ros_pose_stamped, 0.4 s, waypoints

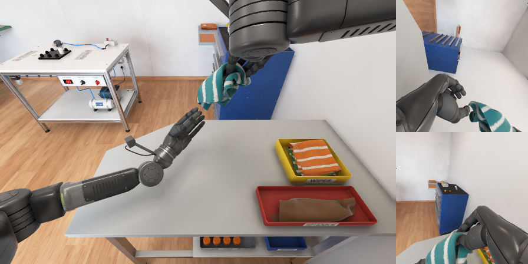R 521 -81 402, 50 22 -84, 74 -62 28, 1, tips 10 35 125, 17 49 125, 4 53 127, -13 48 122, -28 49 110. L 538 8 244, 24 -71 66, -93 3 37, 24, tips 15 -27 124, 21 -66 125, 4 -67 125, -12 -67 122, -27 -69 109. Base. Head 0 40. Camera 104 1 573, 73 0 -68, 0 -100 0
right_pose: {position: {x: 0.5206, y: -0.0807, z: 0.4015}, orientation: {x: 0.853, y: 0.438, z: 0.282, w: 0.017}}
right_gripper: {position: 0.0006}
right_thumb: {thumb_x: 0.0104, thumb_y: 0.0353, thumb_z: 0.1250}
right_index: {index_x: 0.0173, index_y: 0.0487, index_z: 0.1247}
right_middle: {middle_x: 0.0041, middle_y: 0.0530, middle_z: 0.1266}
right_ring: {ring_x: -0.0129, ring_y: 0.0479, ring_z: 0.1218}
right_little: {little_x: -0.0279, little_y: 0.0489, little_z: 0.1095}
left_pose: {position: {x: 0.5381, y: 0.0077, z: 0.2440}, orientation: {x: 0.384, y: -0.147, z: 0.581, w: 0.702}}
left_gripper: {position: 0.0241}
left_thumb: {thumb_x: 0.0149, thumb_y: -0.0273, thumb_z: 0.1244}
left_index: {index_x: 0.0211, index_y: -0.0662, index_z: 0.1250}
left_middle: {middle_x: 0.0043, middle_y: -0.0667, middle_z: 0.1250}
left_ring: {ring_x: -0.0122, ring_y: -0.0667, ring_z: 0.1219}
left_little: {little_x: -0.0274, little_y: -0.0689, little_z: 0.1093}
base: {forward: 0.0000, left: 0.0000, turn_left: 0.000}
head: {pan: 0.001, tilt: 0.697}

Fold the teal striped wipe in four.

right_gripper: {position: 0.0000}
right_thumb: {thumb_x: 0.0177, thumb_y: 0.0624, thumb_z: 0.1145}
right_index: {index_x: 0.0190, index_y: 0.0358, index_z: 0.1202}
right_middle: {middle_x: 0.0040, middle_y: 0.0444, middle_z: 0.1229}
right_ring: {ring_x: -0.0125, ring_y: 0.0480, ring_z: 0.1219}
right_little: {little_x: -0.0278, little_y: 0.0497, little_z: 0.1095}
left_pose: {position: {x: 0.5435, y: -0.0100, z: 0.2610}, orientation: {x: 0.368, y: -0.150, z: 0.594, w: 0.699}}
left_gripper: {position: 0.0243}
left_thumb: {thumb_x: 0.0150, thumb_y: -0.0271, thumb_z: 0.1237}
left_index: {index_x: 0.0211, index_y: -0.0664, index_z: 0.1250}
left_middle: {middle_x: 0.0043, middle_y: -0.0668, middle_z: 0.1250}
left_ring: {ring_x: -0.0122, ring_y: -0.0666, ring_z: 0.1219}
left_little: {little_x: -0.0274, little_y: -0.0684, little_z: 0.1093}
base: {forward: -0.0001, left: 0.0000, turn_left: 0.000}
